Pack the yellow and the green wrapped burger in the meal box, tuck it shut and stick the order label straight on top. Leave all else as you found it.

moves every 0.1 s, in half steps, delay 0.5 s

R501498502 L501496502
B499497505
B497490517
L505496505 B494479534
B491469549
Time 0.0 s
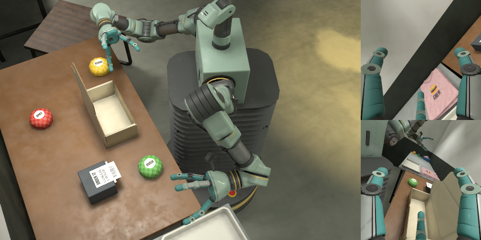C555 R436818550539507408408505462142t500418647i571541647m429541647e459861627 L499792388404507473477536590142t500582647i571459647m429459647e517739434

B489462560
B488458567
B487456570
B488458567
R500498498 B490463560
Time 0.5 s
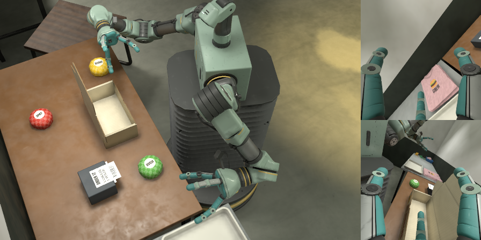C555 R436818548545507411411505456142t500418647i571541647m429541647e456861628 L510793390406507467471536589142t500582647i571459647m429459647e523739437

B492470549
B494479534
B497490517
hold
hold
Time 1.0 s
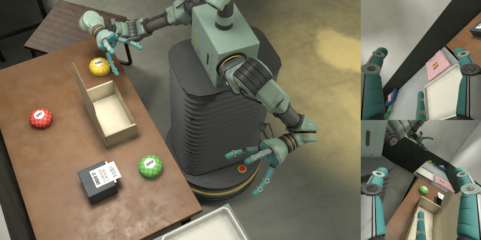C555 R441817547565507424424505435142t500418647i571541647m429541647e441861627 L551792412417507445451536579142t500582647i571459647m429459647e551739458

hold
hold
hold
hold
hold
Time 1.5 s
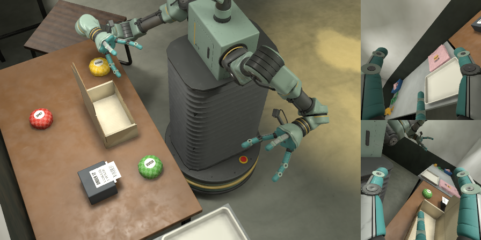C555 R442818545571507430430505429142t500418647i571541647m429541647e434861625 L563792420422507438444536575142t500582647i571459647m429459647e562739469

hold
hold
hold
hold
R496502507506504501500t500506500i495497500m505497500
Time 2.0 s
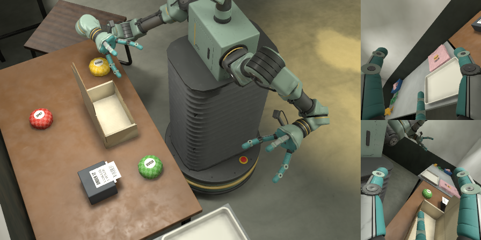C555 R443817545571507430430505429142t500418647i571541647m429541647e434861625 L564792420422507438444536575142t500582647i571459647m429459647e562739469

R489506514512510501500t500512500i490494500m510494500
R481512520520518501500t500511500i490494500m510494500
R475518527526524502500t500509499i492496499m508496499
R470522530532528503500t500499501i497498501m503498501
R467524533534530504500t500508502i486492502m514492502
R466524533536530502500t500500499i499499500m501499500
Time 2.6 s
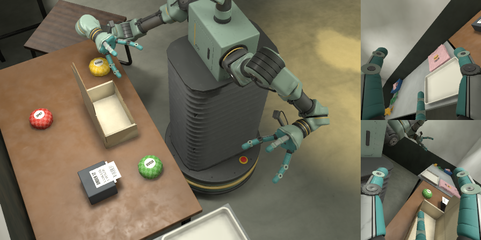C555 R442818545571507430429505429142t500420647i569540647m431540647e434861625 L564792420422507438444536575142t500582647i571459647m429459647e562739469

R466526533536530502500t500501499
R466524533538530503500t500503499i497498499m503498499
R466526531538532505500t500501500i503502499m497502499
R466524531538532505500
R466524531536532504500
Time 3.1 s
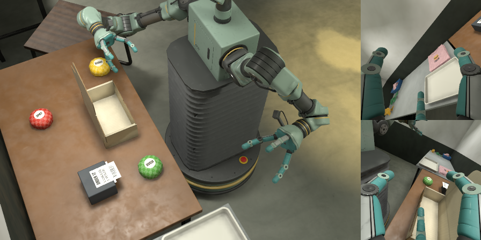C555 R437822549558523422419516444115t500432648i555532648m445532648e433858635 L564792420422507438444536575142t500582647i571459647m429459647e562739469

R466524531536530502500e493464529
R468524532536530502500
R468524530536530502500
R469522528532528503500
R476518523526524502500
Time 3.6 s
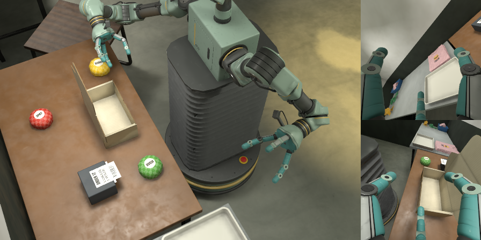C555 R429829556540545420408526469113t500435647i555532647m445532647e431850646 L564792420422507438444536575142t500582647i571459647m429459647e562739469

R482512516520516503500
R491506510512510501500
hold
hold
hold
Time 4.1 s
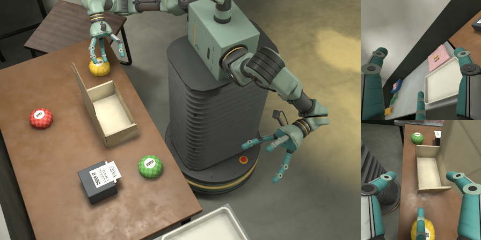C555 R421835562522566428404529497116t500435647i557533647m443533647e430842652 L563792420422507438444536575142t500582647i571459647m429459647e562739469

hold
hold
hold
R503496503
hold
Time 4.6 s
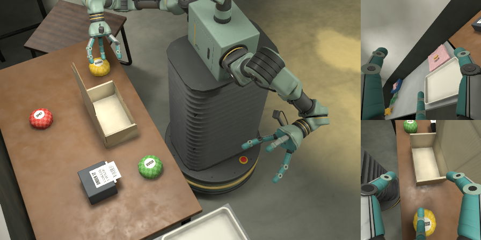C555 R418837564516572433404528507116t500435647i557533647m443533647e429839654 L564792420422507438444536575142t500582647i571459647m429459647e562739469

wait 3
R498502508506504501500 L507494514505502495500t500492500i493504500m507504500
R492506517512510501500 L514492528511502488500t500488500i489506500m511506500
R485512529522518503500 L522486546519504480500t500489500i490506500m510506500
R478516540528524503500 L529484560525506473500t500492500i497502500m503502500
R473520547534528504500 L533480569530508470500i497502500m503502500
R472522551536530502500 L534480574533510467500t500501501i492504501m508504501
R470524550538532503500 L536480576534510467500t500504500i498501500m502501500
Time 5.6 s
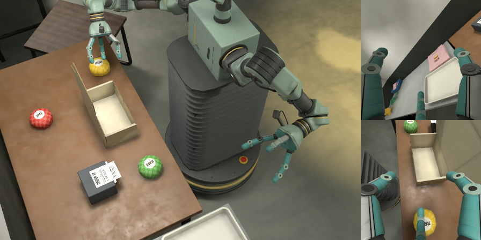C555 R419837564516573433404528508116t500435647i557533647m443533647e429839654 L564792420422508438445536575142t500580647i569460647m431460647e562739469

R470526550538532503500 L536480576535510465500t500500499i499501500m501501500
R470530548538532505500 L536478576535510465500t500489500i488507500m512507500
R472536549538532505500 L534478576535510465500t500497499i501500499m499500499
R473554545534528504500e498490500 L534478576536510467500
R476568542530526503500e500506498 L532478575536508467500i507496499m493496499
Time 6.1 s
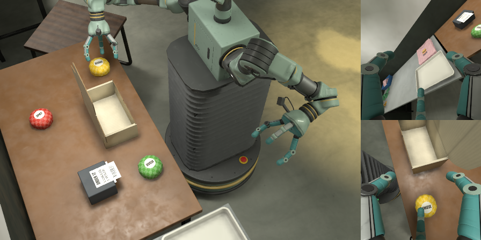C555 R414841572504585447407522528116t500435647i557533647m443533647e429831658 L569790432423532445454532583117t500567647i557467647m443467647e557734475

R482570531522518501500 L530478573536508467500
R489558520516512502500 L528478572535510465500
R495536511 L529476570535510465500
L527476570536510467500
R502504500 L525474569536510467500
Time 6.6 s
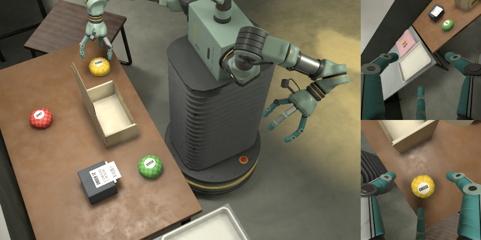C555 R407849583493596472416509553116t500435647i557533647m443533647e428824659 L576787448432563463467519592111t500565646i554469647m446469647e552730483

L523474569538510468500
L519472566538510468500
L518472564538508468500
L514468563538508470500
L510466562538508470500
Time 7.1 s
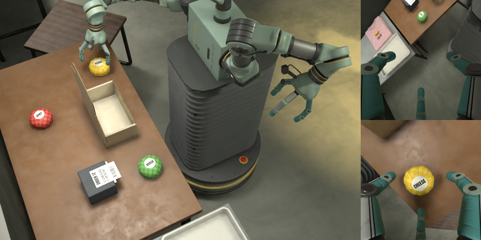C555 R404860587490598484421502561116t500435647i557533647m443533647e429827660 L582783464448584486475501597116t500566646i557467646m443467646e546728489

L505464559540508470500
L501462556540508470500e455510510
L496460552541508473500
L492456552541506473500
L485452548541506475500
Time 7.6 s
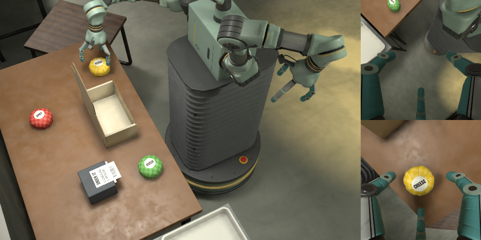C555 R404861587490598484421502561116t500435647i557533647m443533647e429827660 L587778478469594513479480596116t500566646i557467646m443467646e539728492

L477446544543506475500
L469442538545504476500
L461438534544504478500
L452436530544502478500e431554461
L445434526545502482500e427576436
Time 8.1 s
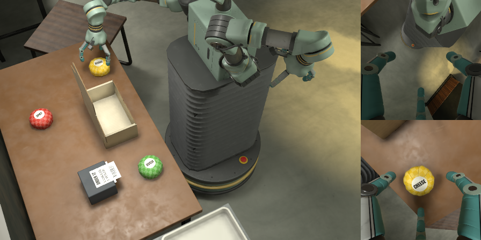C555 R404860587490598484421502561116t500435647i557533647m443533647e429827660 L587770491490591541478458588116t500566646i557467646m443467646e530730494

L429434520547500484500e426604405
L415440513550498489500e431626389
L396454506548494495500e440648381
L381472499546490505500e454664382
L372496493540488513500e467668394
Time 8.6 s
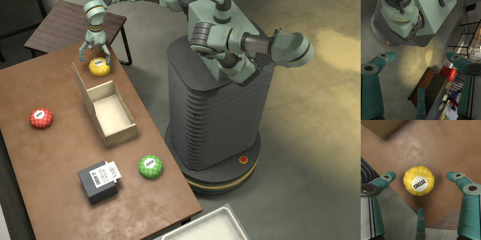C555 R404860587490598484421502561116t500435647i557533647m443533647e429827660 L580758500507574567471438573116t500566646i557467646m443467646e518736492

L370516486532486520500e483668406
L373536480524484522500e499666416
L378550476515482524500e524664417
L386564471505480524500e543652424
L395576467495480523500e572644422
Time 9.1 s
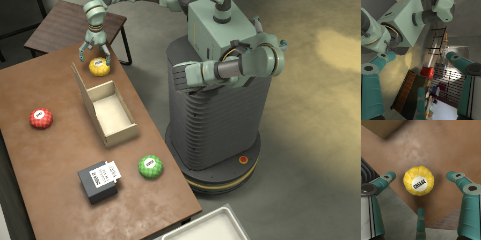C555 R404860587490598484421502561116t500435647i557533647m443533647e429827660 L561746503510547588465419548116t500566646i557467646m443467646e505761471

L406586464487482522500e594630425
L413594461479484520500e613612430
L421600459472486516500e632592436
L428606458466488513500e638566446
L432606457462490512500e638542456
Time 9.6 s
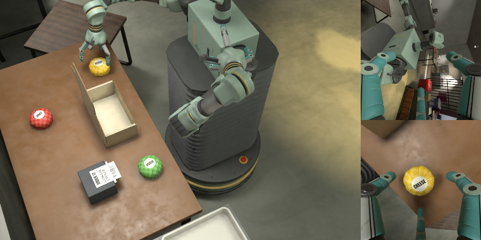C555 R404860587490598484421502561116t500435647i557533647m443533647e429827660 L534753499494532594474408530116t500566646i557467646m443467646e505794453

L434610458461494509500e620528469
R501498502 L436612456457496508500e595512479
L438612457457500506500
L440612457455502506500
L440612459454504506500
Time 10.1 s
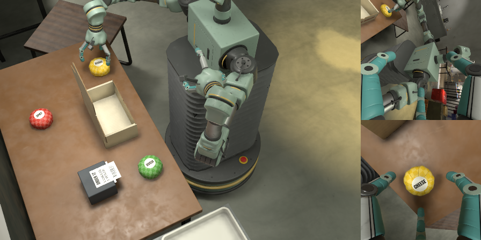C555 R404860587490598484421502561116t500435647i557533647m443533647e429827660 L514773491479544587481411541116t500566646i557467646m443467646e528816439

L442614460454504504500
L442614460454504504500
L444614460454504502500
L444614460452506501500
L444614458453506499500e485512503
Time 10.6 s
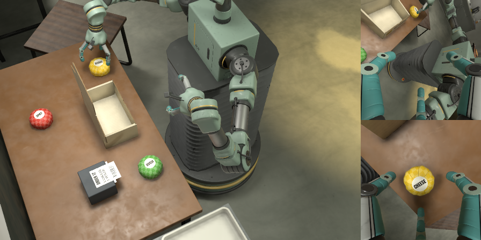C555 R404860587490598484421502561116t500435647i557533647m443533647e429827660 L500797481475566571485425564116t500566646i557467646m443467646e548820435

L442614458453506499500
L442616460453508497500
L444616460453508497500
L445612462455508498500
L451604466459508499500
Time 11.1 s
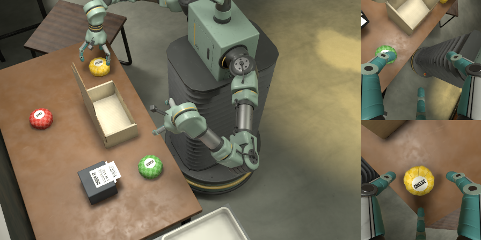C555 R404860587490598484421502561116t500435647i557533647m443533647e429827660 L488822471476585547489450586116t500566646i557467646m443467646e552820434

L459584472466506498500
L470562479474506498500
L484534488e482516506
L493514494
hold
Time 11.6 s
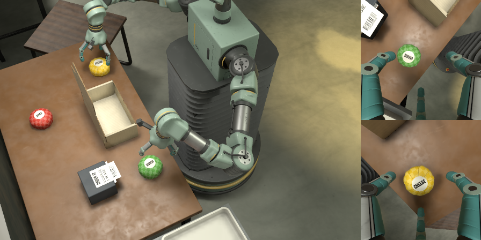C555 R404860587490598484421502561116t500435647i557533647m443533647e429827660 L476847462480596518493480598116t500566646i557467646m443467646e548823435

hold
hold
hold
hold
L503496503
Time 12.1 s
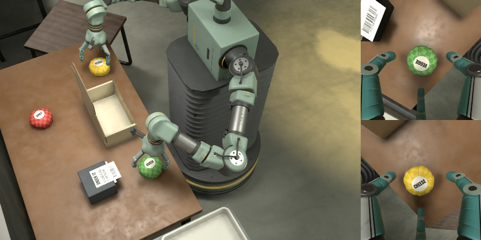C555 R404860587490598484421502561116t500435647i557533647m443533647e429827660 L469860457481598502497497600116t500566646i557467646m443467646e543827436

L503494503
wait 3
R502512500 L502512500
R502528500 L502528500
R502548500500502500500 L502548500
R503560503 L502560500
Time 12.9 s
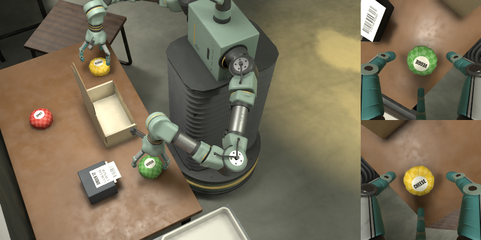C555 R404860587490598484421502561116t500435647i557533647m443533647e429827660 L469860457481598502497498600116t500566646i557467646m443467646e543827436

R503564503 L502564500
R503560503 L502562500500498502500
R502548500e510536500 L502550500
R502536500 L502538500
R502522500 L502520500
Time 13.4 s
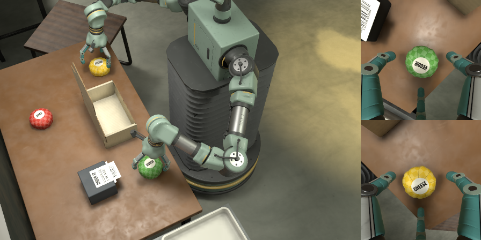C555 R404866587490598484421502561116t500435647i557533647m443533647e430829660 L469865457481598502497498600116t500566646i557467646m443467646e544829437

hold
L502500500
hold
hold
Rt500506500i496498500m504497500 Lt500492500i495503500m505503500
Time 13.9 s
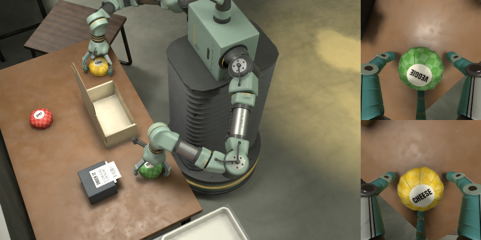C555 R404877587490598484421502561116t500435647i557533647m443533647e432836661 L469877457481598501496498600116t500566646i557467646m443467646e547836438

hold
Ri496498500m505497500 Lt500495500i495503500m505503500
Ri496497500m506497501 Li495503500m506503500
Ri496497500m506497501 Li495503500
Rt500501500i496497500m506497501 Lt500499500i495503500m506503500
Rt500502500i496498500 Lt500497500i500500501m505503500
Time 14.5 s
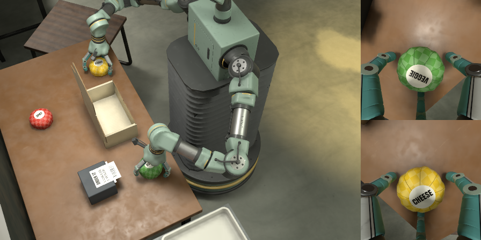C555 R404877587490598484421502561112t500438647i555532647m444533646e432837661 L470877456481598501496498600110t500562646i555469646m445468646e547836438

Rt500503500i499500500m505497500 Lt500496500i501499500m505503500
Rt500503500 Lt500496500m501500500
Rt500503500m505497500 Lt500498501i495502500m504502501
Rt500503500i501500500m505497501 Lt500495501i490505500m508506500
Rt500498500m505497501 Lt500492500i486508499m513509499
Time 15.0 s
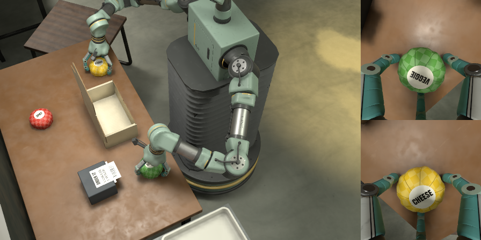C555 R404878588490598484421502561102t500441647i550529647m448530646e432837661 L470878456481598501496498600098t500559646i549472646m452472646e547836438

Rt500498500i499499500m501499500
Rt500503500i494497500m505497500 Lt500491500i489506500m513507499
Rt500508500i489494500m509494500
Rt500510499i487493499m512493499
Rm512493499
hold
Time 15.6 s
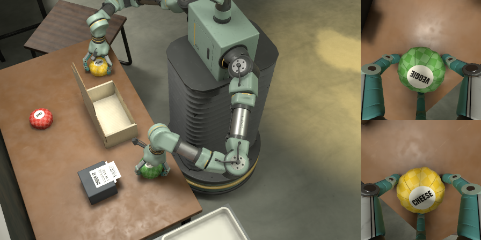C555 R404878587490598484421502561096t500444647i550529647m453528647e432837661 L470878456481598501496498600094t500556647i548472647m454474646e547836438

Rt500508500
Ri489493500
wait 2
R502476500 L501478502
R502452500 L501454502
R500416502 L502418500e481462493
R502388500 L502390500500502500500e475448492
R507372487500498500500 L502372500500504500500
R516370469500496500500 L502370499500506500500
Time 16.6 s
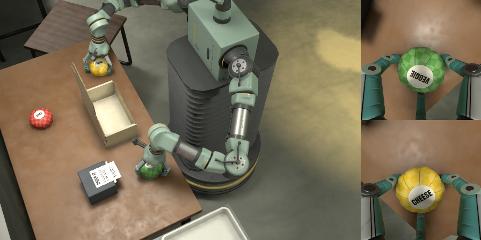C555 R404878587490598484421502561093t500444647i548527647m455526646e432837661 L470878456481598502496498600094t500556647i548472647m454474646e547836438

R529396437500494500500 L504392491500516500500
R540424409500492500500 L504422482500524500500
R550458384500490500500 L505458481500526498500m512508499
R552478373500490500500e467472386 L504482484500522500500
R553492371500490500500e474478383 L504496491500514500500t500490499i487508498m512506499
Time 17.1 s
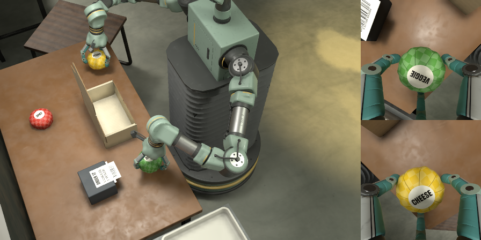C555 R404862587490598484421502561093t500444647i548527647m455526646e429828660 L469862456481598502497498600094t500556647i548472647m454474646e544828436

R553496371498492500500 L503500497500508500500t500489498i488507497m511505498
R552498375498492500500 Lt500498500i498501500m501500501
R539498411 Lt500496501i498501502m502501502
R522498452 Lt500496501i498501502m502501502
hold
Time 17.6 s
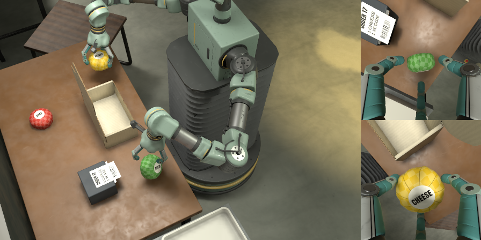C555 R412847568491598483418502557093t500444647i548527647m455526646e422818642 L470847454481598504511498599074t500549647i539477647m464480646e543818435

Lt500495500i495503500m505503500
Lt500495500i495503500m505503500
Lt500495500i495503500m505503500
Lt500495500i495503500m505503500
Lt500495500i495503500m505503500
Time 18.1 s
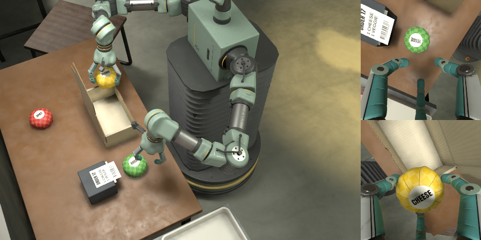C555 R421847546492598483415502553093t500444647i548527647m455526646e419815621 L470847453482598505514497599056t500539647i531482647m471483647e543818435

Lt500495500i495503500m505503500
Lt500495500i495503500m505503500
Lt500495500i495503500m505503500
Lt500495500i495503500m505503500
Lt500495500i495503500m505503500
